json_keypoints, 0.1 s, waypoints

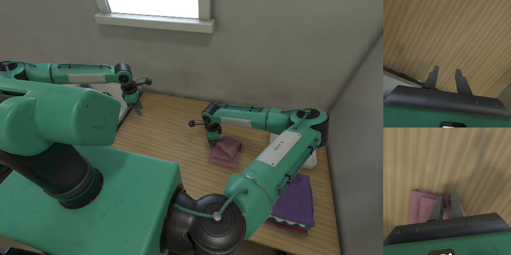R 549 -143 42, -1 -1 -100, 92 39 -1, 17. L 564 224 173, -1 -10 -99, -94 -33 5, 38. Base. Camera -28 -255 871, 60 22 -77, 28 -96 -5
{"right": {"points": [550.0, -142.5, 161.6, 531.9, -150.7, 41.8, 566.4, -136.0, 41.5]}, "left": {"points": [565.9, 235.9, 292.8, 536.9, 214.0, 174.8, 591.8, 233.4, 172.1]}, "base": [0.0, 0.0, 0.000]}

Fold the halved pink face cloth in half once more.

{"right": {"points": [547.8, -139.6, 162.9, 524.3, -149.8, 43.1, 569.8, -130.4, 42.7]}, "left": {"points": [565.6, 235.8, 292.9, 536.6, 213.8, 174.9, 591.5, 233.2, 172.2]}, "base": [-0.5, 0.2, 0.000]}
